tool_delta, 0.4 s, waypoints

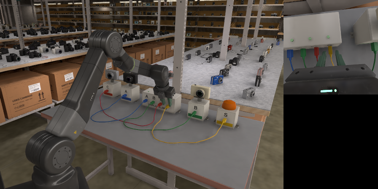R 145 498 1169, 23 91 35, 83 0 -56, 30. Base. Camera 570, 0 35 94, 100 0 0

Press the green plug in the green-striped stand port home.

R493561463 B500500500
